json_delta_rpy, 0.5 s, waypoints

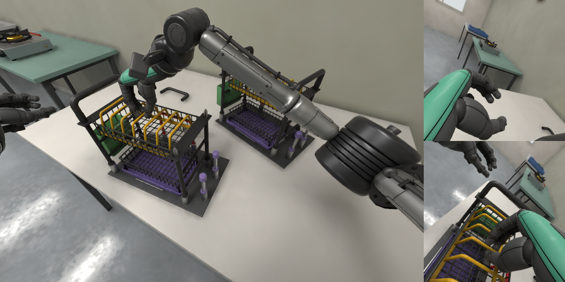R 517 163 236, 4 13 -99, 37 92 14, 4, tips 15 36 125, 24 56 126, 6 55 126, -10 42 57, -22 39 54. L 509 389 257, 89 -27 -37, -35 -92 -19, 31, tips 15 -24 124, 24 -69 125, 6 -70 125, -10 -41 66, -22 -39 60. Base. Head 0 34. Camera 167 0 487, 71 0 -71, 0 -100 0

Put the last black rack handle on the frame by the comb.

{"right": {"position": {"x": 0.2, "y": 0.8, "z": 0.9}, "rotation": {"roll": -0.4, "pitch": -0.3, "yaw": -0.3}, "grip": 0.17, "thumb": {"thumb_x": 0.0, "thumb_y": -5.2, "thumb_z": 0.0}, "index": {"index_x": -0.2, "index_y": 6.2, "index_z": 0.0}, "middle": {"middle_x": 0.0, "middle_y": 6.6, "middle_z": 0.0}, "ring": {"ring_x": 0.1, "ring_y": -1.6, "ring_z": 6.0}, "little": {"little_x": 0.0, "little_y": 0.0, "little_z": 3.0}}, "left": {"position": {"x": 0.0, "y": -0.1, "z": 0.1}, "grip": 0.31, "thumb": {"thumb_x": 0.1, "thumb_y": 0.1, "thumb_z": 0.0}, "middle": {"middle_x": 1.0, "middle_y": 0.5, "middle_z": 0.0}, "ring": {"ring_x": 0.0, "ring_y": -0.1, "ring_z": 0.0}, "little": {"little_x": 0.3, "little_y": 0.0, "little_z": 0.1}}, "base": {"forward": -0.2, "left": -0.5, "turn_left": 0.0}, "head": {"pan": -0.1, "tilt": 0.0}}
